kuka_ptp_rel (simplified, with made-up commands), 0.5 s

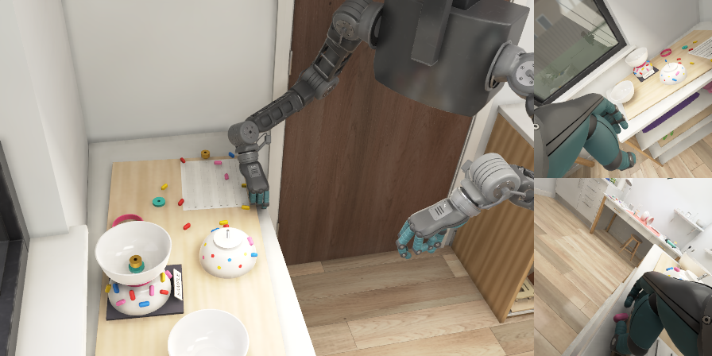R joints -21 24 10 104 62 -71 -71, 353 -316 4, 2 2 -100, 49 87 3, 15, tips 18 26 106, 17 69 107, 6 43 75, -10 40 66. L joints 32 51 -22 115 66 -79 -2, 518 242 313, 0 0 -100, -77 64 0, 40, tips 15 -19 125, 23 -74 125, 6 -74 125, -10 -40 66. Torso joints 457. Base. Camera 1408 492 1183, -62 -46 -63, -62 78 4

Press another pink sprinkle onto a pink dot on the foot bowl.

R: PTP_REL {A1 0.12, A2 -0.30, A3 -0.53, A4 -0.90, A5 -0.18, A6 0.72, A7 -0.57}
R: GRIP(15.8)
R: SET_thumb({thumb_x -0.8, thumb_y -0.9, thumb_z 0.6})
L: PTP_REL {A1 -0.06, A2 0.16, A3 0.12, A4 0.07, A5 0.14, A6 -0.05, A7 -0.03}
L: GRIP(39.8)
